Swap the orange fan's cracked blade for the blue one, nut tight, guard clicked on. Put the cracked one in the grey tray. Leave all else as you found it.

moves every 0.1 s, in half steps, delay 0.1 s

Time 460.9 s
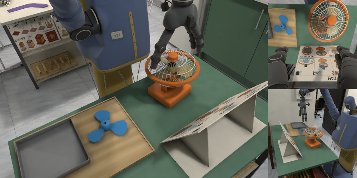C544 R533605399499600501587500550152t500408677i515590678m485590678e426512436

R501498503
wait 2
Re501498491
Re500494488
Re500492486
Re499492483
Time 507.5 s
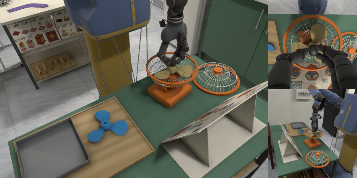C544 R536637435500600500577500563020t500478676i515520677m485521677e448505391

R502498504500404500500i500477490m500473489
R502498504500404500500
R502496504497406501500e504484509
R502496504497406501500
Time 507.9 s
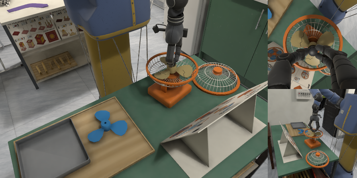C544 R536637434500600501517499599019t500479676i515519677m485520677e449501393

R503498507498404499500e504482512
R503498507500404500500
R503496507500404500500
R503496507497404501500e504482512
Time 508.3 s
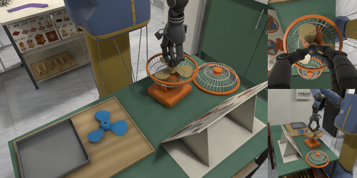C544 R537637434500600501448499585019t500478676i515519677m485520677e450498395

R502498508498404499500
R502498508498406499500e504484512
R500496507500406500500
R500496507500404500500e503482514
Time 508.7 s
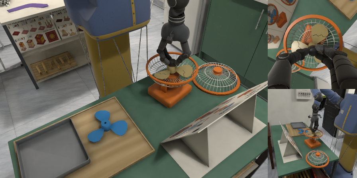C544 R537637435500600500405500531018t500478676i515519677m485520677e452493399

R500496507498404499500
R499496509498404499500
R499496509500404500500e503484511
R499496506500404500500e501482513
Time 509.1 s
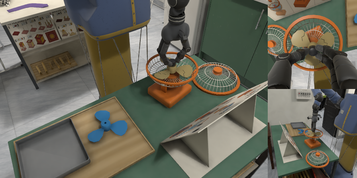C544 R537637435499600500408499461018t500479676i515519676m485520677e453489402

R499494506498406499500
R499494506500406500500e498484511
R499494506500404500500
R497494505500404500500e499484513
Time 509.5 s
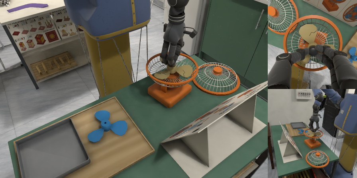C544 R537637435499600500456499410018t500479675i515519676m485521678e454485406

R498496503500406500500
R500496504500430500500
R501498503500468500500
hold
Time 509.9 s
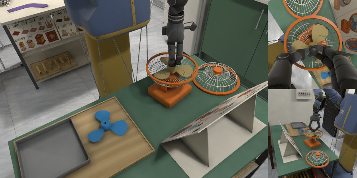C544 R537636436500600500510500400018t500479675i515519677m485521678e454482408

R501498503t500529486i500480493m500474489
R501498503500500500500t500524490i500484495m500478491
R501490503t500522491i500486495m500480492
R501478503e491488506
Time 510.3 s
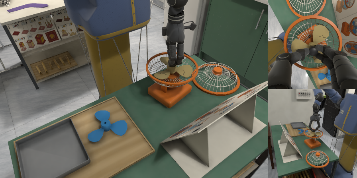C544 R536636436500600500514500401018t500479675i515519677m485521678e454482408

R497470501i500485494e485482509
R494468494
R488474485
R482484477
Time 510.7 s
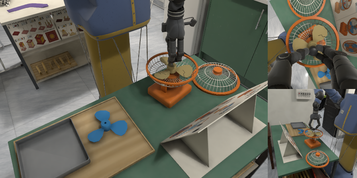C544 R536631434500600500514500401019t500479676i515519677m485521678e449478410

R471492460500506500500
R460496444500512500500
R448496429500522500500
R440498422499530502500e413540455
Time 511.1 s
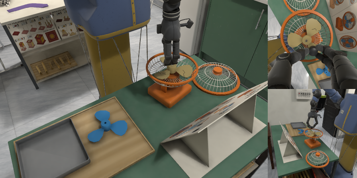C544 R530630426500600500509500400019t500479676i515519677m485521678e441479407

R438498421499534502500e403566439
R440498422499536502500t500526488i500483493m500477490e407568444
R445498425499538502500t500529486i500480492m500474489e414566453
R448498432499538502500t500532484i500478491m500472487e422560463
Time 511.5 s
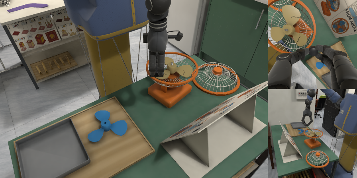C544 R515629407501600501482501402018t500479676i515519677m485521678e416493395

R449498430499538502500
R448498429499536502500e431548478
R444498427497536501500e428556479
R442498423497536501500t500528486i500480492m500474488
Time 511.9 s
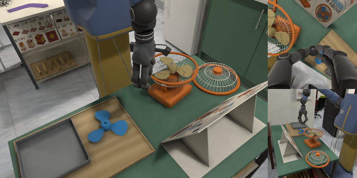C544 R503629391501600501455501411018t500480675i515519677m485521678e399504390

R439498420499534502500t500531484i500478491m500471487
R438496418499532502500
R435496415499524502500
R435498415e452516505
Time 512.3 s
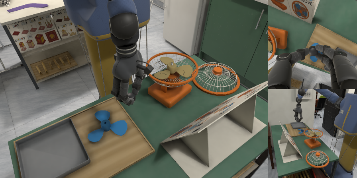C544 R490630373501600501435501424018t500480675i515519677m485521678e386510390

R438508418496504502500e462514504
R444522424e469522500
R456548442e482534491
R471574460e495544482
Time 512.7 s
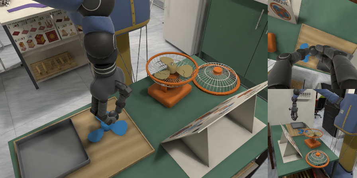C544 R478632357500600500432500427018t500480675i515519677m485521678e380512391

R486592482e503550476
R498602496e510556473
R501606503e514558474
R502608504e516560475
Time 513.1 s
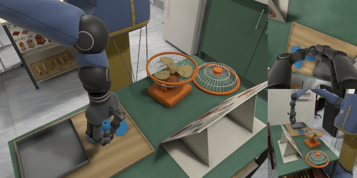C544 R474654351499600501432500426018t500480675i515519677m485521678e381525385

R502598504e509570475
R501584506e493588477
R501566506e486588482
R501548506t500528486i500480492m500473488e489566488
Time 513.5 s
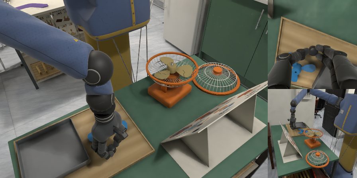C544 R473675352499600500432500426018t500480675i515519677m485521678e382541381

R502528504t500523490i500484494m500477490
R502518504t500521491i500486495m500479491
R502508504
Rt500524489i500485494m500478490
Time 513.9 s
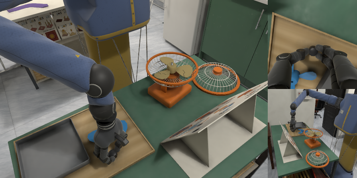C544 R474681351500600500432500426018t500479676i515519677m485521678e382545380

Rt500527487i500482493m500475489
Rt500530485i500479492m500473488
hold
Rt500515494i500490497m500487495
Rt500499500i500501500m500500501
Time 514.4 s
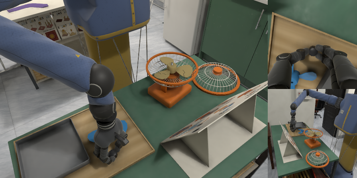C544 R474681352500600499432499426018t500479676i515519677m485521677e382545380

R501502503t500498500i500502500m500502500
Rt500497500i500503500m500503500
R502494504t500497500i500504500m500504500
R501478506t500492500i500510501m500509500
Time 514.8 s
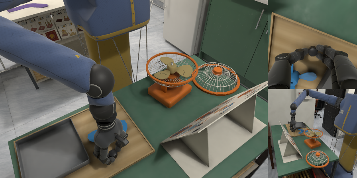C544 R474681351500600500432499426025t500475676i515522677m485524678e382545380

R501450506500498500500t500487500i500514501m500512500
R501422503t500490500i500511501m500510500
R501402503m500505500
R501394503e488452516
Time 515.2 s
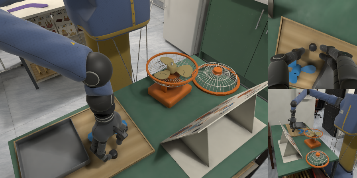C544 R474669351500600499433500426048t500464676i515534678m485535678e379541381

R501390503502500501500e492450516
R503388502e491450518
R510394511e495454516
R518400523e503454514
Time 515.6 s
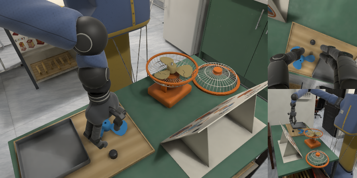C544 R474644352501600499433500426049t500463676i515535678m485535678e375527387

R532422544
R547448565
R557472578502498501500
R563488587502494501500e545482493
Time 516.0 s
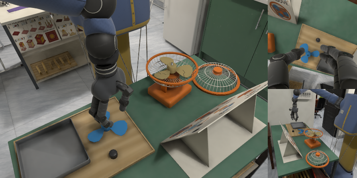C544 R481632362500600499433500426049t500463676i515535678m485535678e378521388

R566496591502492501500
R567498592501490498500
R566498591501488498500
R566498591503486499500e564488493
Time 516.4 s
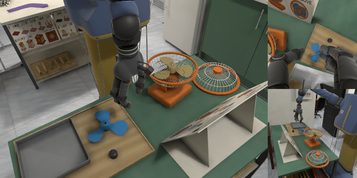C544 R497631383500600499439499421049t500463676i515535678m485535678e393517385

R567498592503486499500e570486494
R566498591501486498500e570490494
R566496591501486498500e571492495
R565498593503486499500e578494497
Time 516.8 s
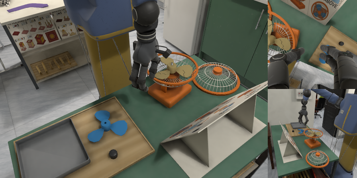C544 R511631402500600499448499415049t500463676i515535678m485535678e410513385

R565498593503486499500e580494501
R566498591501486498500e582494504
R565496588501488498500e584496505
R562496586501488498500e580496508
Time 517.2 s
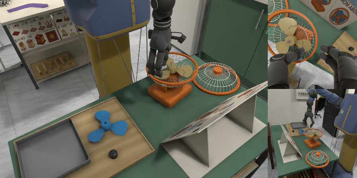C544 R524631419500600500455500410049t500463676i515535678m485535678e425510385

R554498576501490498500e570498509
R542500562502494501500
R530498542503496499500
R520498529
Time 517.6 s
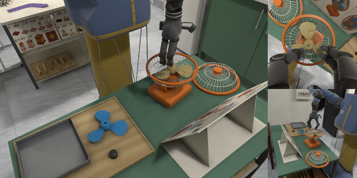C544 R534631433499600500461500408049t500463676i515535678m485535678e442509388

R510498518
hold
hold
hold
hold
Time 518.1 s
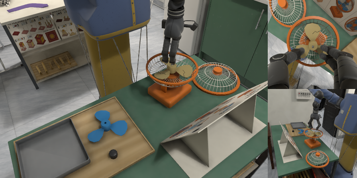C544 R536631436500600501462501408049t500463676i515535678m485535678e445509388

R502506504500494500500
R503516502500486500500
R503526502497482501500
R502532501497480501500
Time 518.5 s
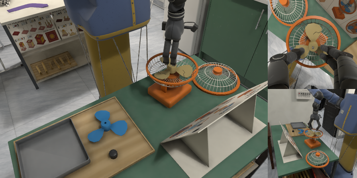C544 R537635435500600501469501405049t500463676i515535678m485535678e447511388

R501532503500486500500
R501528503
R501520503
R500514504
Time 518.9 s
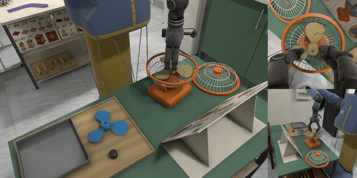C544 R537641435500600501475501403049t500463676i515535678m485535678e449515386

R500506504e500500500
Re499498502
hold
hold
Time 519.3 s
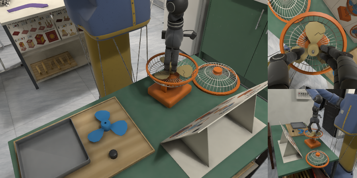C544 R536642436500600501475501403049t500463676i515535678m485535678e449515387

Rt500503500i500496500m500496500
Rt500504500i500495500m500495500
hold
Rt500504500i500495500m500495500
Rt500504500i500495500m500495500
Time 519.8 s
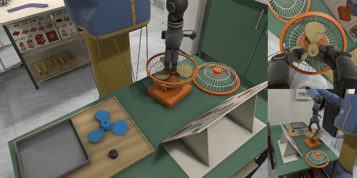C544 R536642436500600501475501403040t500467676i515530678m485530678e449515386

Ri500495500
Rt500504500i500500501m500495500
Rt500499500i500499500m500499500
Rt500512497i500489497m500491498
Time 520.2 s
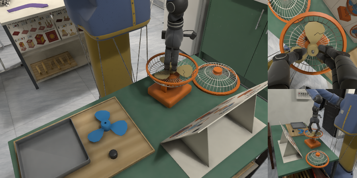C544 R536642435500600501475501403035t500470676i515528679m485527678e449515387

Rt500522492i500481493m500483494
R501496503t500524491i500480493m500481493
R501486503t500524491i500479493m500481493
R502472504t500524491i500478493m500480494
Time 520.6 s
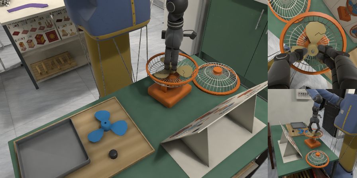C544 R536641435500600501475501403022t500478674i515523677m485521676e449514387

R502460504t500519492m500484494
R501452506t500509496i500486495m500488496
R500448504t500506499i500492498m500492498
R499452502t500484509i500511506m500511506
